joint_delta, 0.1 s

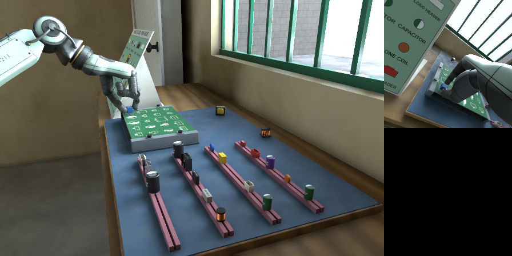R joints -40 0 116 -27 -73 35, 524 273 70, 21 5 -98, 97 6 22, 4, tips 19 39 149, 22 72 150, 8 53 78, -13 51 70. Torso joints 696. Base. Camera 551 -527 291, 18 92 -35, 98 -19 -2

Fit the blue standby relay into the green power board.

R500500500500500500501t500499500i500502500m500500501r500500500
